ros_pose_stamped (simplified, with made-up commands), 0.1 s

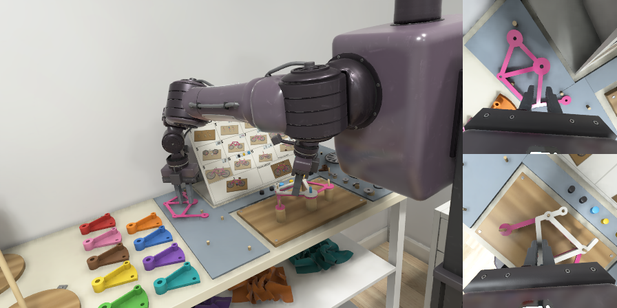R 393 5 874, 18 17 -97, 68 -74 0, 9. L 638 264 846, 0 0 -100, -71 -71 0, 24. Base. Camera -305 587 1376, 81 -44 -37, -52 -84 -13
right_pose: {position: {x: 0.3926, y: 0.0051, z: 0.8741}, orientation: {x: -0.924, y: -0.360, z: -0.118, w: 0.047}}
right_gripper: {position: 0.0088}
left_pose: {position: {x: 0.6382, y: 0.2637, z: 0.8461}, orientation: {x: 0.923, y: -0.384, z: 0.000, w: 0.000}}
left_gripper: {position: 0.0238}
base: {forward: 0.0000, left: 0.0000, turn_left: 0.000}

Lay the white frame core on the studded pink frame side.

right_pose: {position: {x: 0.3925, y: 0.0052, z: 0.8735}, orientation: {x: -0.924, y: -0.360, z: -0.118, w: 0.048}}
right_gripper: {position: 0.0242}
left_pose: {position: {x: 0.6382, y: 0.2637, z: 0.8462}, orientation: {x: 0.923, y: -0.384, z: 0.000, w: 0.001}}
